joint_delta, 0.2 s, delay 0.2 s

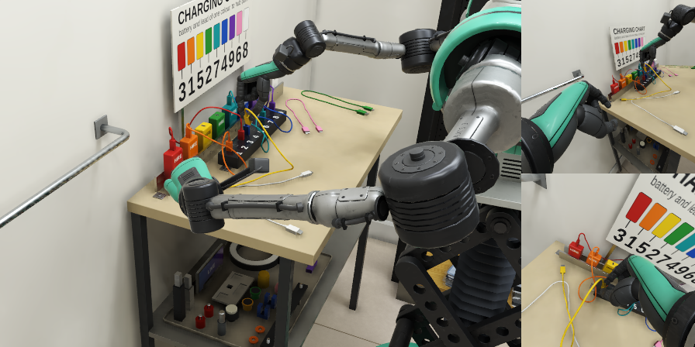R joints 51 33 -55 105 29 -75 63, 543 -59 156, 6 20 -98, 100 -4 6, 1, tips 15 36 125, 16 58 126, 7 46 62, -10 43 55, -22 42 50. L joints 26 84 -45 97 163 -41 -69, 455 297 164, 6 -62 -78, -78 45 -42, 15, tips 15 -26 124, 15 -68 125, 6 -43 74, -10 -40 66, -21 -39 59. Torso joints 309. Base. Camera 15 1126 744, 33 -80 -50, -91 -40 4

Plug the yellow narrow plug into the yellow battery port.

R521468583298648689379499t503526489i505474488m500500500r500500500l500500500 L500500500500500500500501t500500500i499500500m500500499r500500500l501500499 B500500500
